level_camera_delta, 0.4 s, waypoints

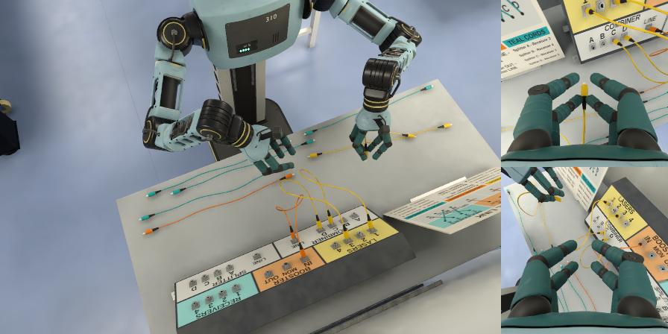R 61 777 350, 70 71 -10, -14 0 -99, 19, tips 19 -18 131, 19 18 131, -19 18 131, -19 -18 131. L 297 857 407, 5 86 -51, -100 2 -5, 14, tips 19 15 131, 19 -15 131, -19 -10 130, -19 10 130. Base. Camera 1075, -3 92 39, 100 3 0

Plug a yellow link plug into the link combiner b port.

R499500499500500500499t500500500m500500499r500500499 L489588408504463503501t500500500i500500500m498507497r498493497 B500500500
